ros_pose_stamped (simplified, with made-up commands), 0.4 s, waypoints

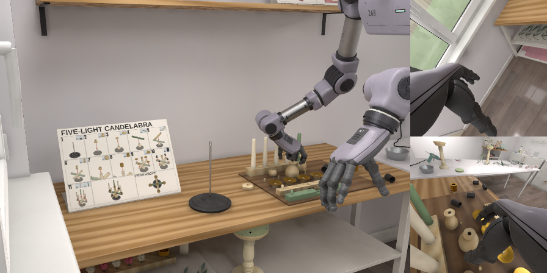R 99 -529 94, -17 -40 -90, -86 51 -6, 71, tips 15 4 124, 24 90 125, 5 90 125, -11 40 66, -27 38 60. L 317 326 304, -15 17 -97, -99 4 16, 96, tips 15 12 123, 26 -105 124, 5 -106 125, -16 -106 122, -40 -102 103. Base. Camera 735 995 618, -17 -95 -26, -98 17 0
right_pose: {position: {x: 0.0985, y: -0.5287, z: 0.0935}, orientation: {x: 0.475, y: -0.851, z: 0.137, w: 0.178}}
right_gripper: {position: 0.0708}
right_thumb: {thumb_x: 0.0152, thumb_y: 0.0041, thumb_z: 0.1244}
right_index: {index_x: 0.0244, index_y: 0.0899, index_z: 0.1251}
right_middle: {middle_x: 0.0050, middle_y: 0.0898, middle_z: 0.1249}
right_ring: {ring_x: -0.0113, ring_y: 0.0398, ring_z: 0.0659}
right_little: {little_x: -0.0270, little_y: 0.0376, little_z: 0.0597}
left_pose: {position: {x: 0.3174, y: 0.3259, z: 0.3035}, orientation: {x: -0.684, y: 0.721, z: 0.112, w: 0.003}}
left_gripper: {position: 0.0960}
left_thumb: {thumb_x: 0.0150, thumb_y: 0.0120, thumb_z: 0.1231}
left_index: {index_x: 0.0259, index_y: -0.1054, index_z: 0.1244}
left_middle: {middle_x: 0.0050, middle_y: -0.1062, middle_z: 0.1253}
left_ring: {ring_x: -0.0161, ring_y: -0.1063, ring_z: 0.1217}
left_little: {little_x: -0.0397, little_y: -0.1020, little_z: 0.1032}
base: {forward: 0.0000, left: 0.0000, turn_left: 0.000}

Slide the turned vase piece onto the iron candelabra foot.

right_pose: {position: {x: 0.0863, y: -0.5407, z: 0.0995}, orientation: {x: 0.531, y: -0.819, z: 0.117, w: 0.182}}
right_gripper: {position: 0.0724}
right_thumb: {thumb_x: 0.0153, thumb_y: 0.0028, thumb_z: 0.1244}
right_index: {index_x: 0.0247, index_y: 0.0906, index_z: 0.1250}
right_middle: {middle_x: 0.0050, middle_y: 0.0906, middle_z: 0.1249}
right_ring: {ring_x: -0.0115, ring_y: 0.0397, ring_z: 0.0660}
right_little: {little_x: -0.0272, little_y: 0.0371, little_z: 0.0597}
left_pose: {position: {x: 0.3172, y: 0.3258, z: 0.3034}, orientation: {x: -0.684, y: 0.721, z: 0.112, w: 0.003}}
base: {forward: 0.0002, left: 0.0000, turn_left: 0.000}
